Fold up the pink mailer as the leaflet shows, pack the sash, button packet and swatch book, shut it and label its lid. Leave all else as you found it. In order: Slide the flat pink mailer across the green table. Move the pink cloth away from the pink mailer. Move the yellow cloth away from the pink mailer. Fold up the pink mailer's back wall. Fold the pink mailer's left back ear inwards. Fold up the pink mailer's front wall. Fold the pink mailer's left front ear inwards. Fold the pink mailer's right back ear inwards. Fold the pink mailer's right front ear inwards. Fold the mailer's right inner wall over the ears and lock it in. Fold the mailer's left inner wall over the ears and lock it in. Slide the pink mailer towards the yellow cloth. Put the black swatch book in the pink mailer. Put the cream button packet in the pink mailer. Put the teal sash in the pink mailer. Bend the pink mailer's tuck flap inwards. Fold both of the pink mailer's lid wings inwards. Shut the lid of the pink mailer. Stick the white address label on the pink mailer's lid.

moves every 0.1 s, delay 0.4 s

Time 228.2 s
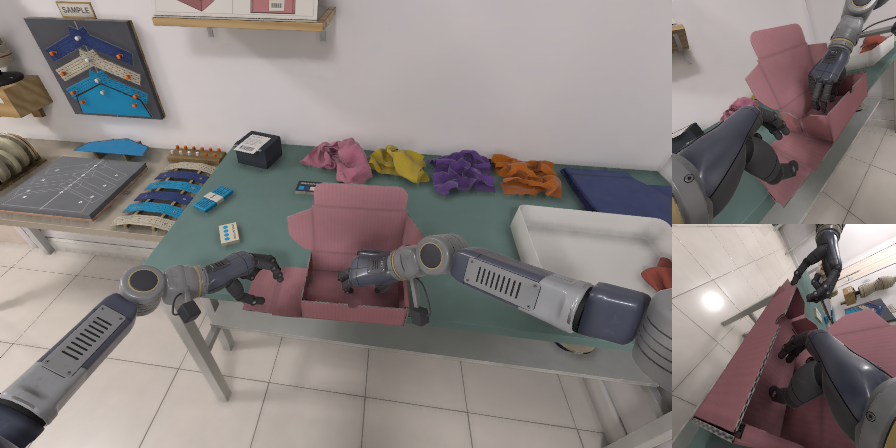C542 R515652366500593537401495511046t515516624i524577625m506578625r490540566l478539560e595584296 L462645360551585515440547435043t515482624i523424625m506424625r490460566l479461560e394613265 E508542

R501512499 L483511475525505519500e511510450
Ri502508501 L485513478523503517500e505501456
Rt504497500 L489515482520502514500e481473474
L490515487514501511500e471462490
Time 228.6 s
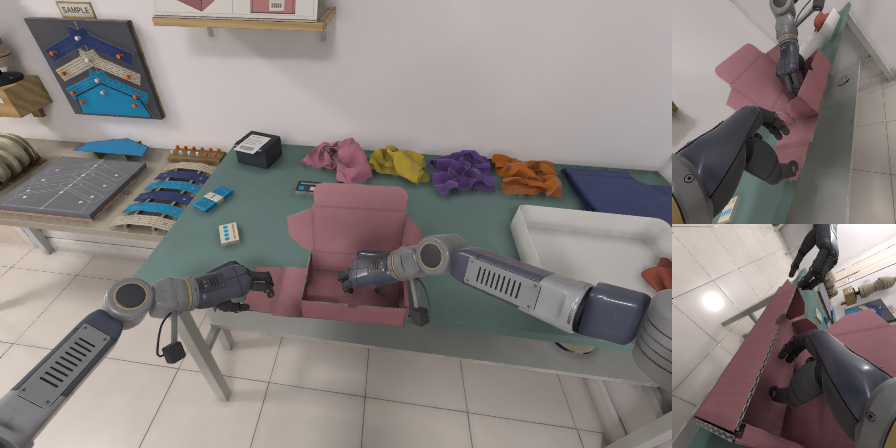C542 R515652366500593537401495511046t515517625i524577625m506578625r490540566l478539560e595584296 L456647353528587540416543466043t515482624i523424625m506424625r490460566l479461560e393613255 E508542

L492509494e484477498
L497503499e496494501
Ri502509500 Le499499501
Rt504497500
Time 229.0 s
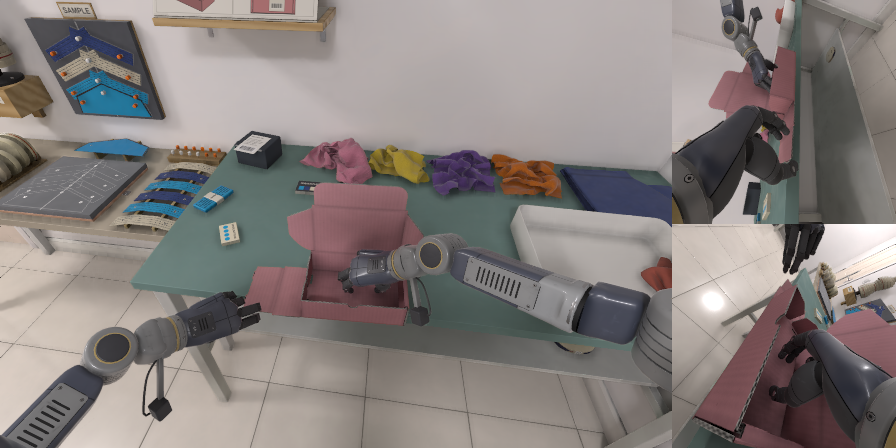C542 R515652366500593537401495511046t515517625i524577626m506578625r490540566l478539560e594584296 L449652345510572568406529483043t515482624i523424625m506424625r490460566l479461560e392611237 E508542

L500509502500500501500
L497529503500501501500e510515502
Ri502509501 L497537507e514520506
L500529513e512518512
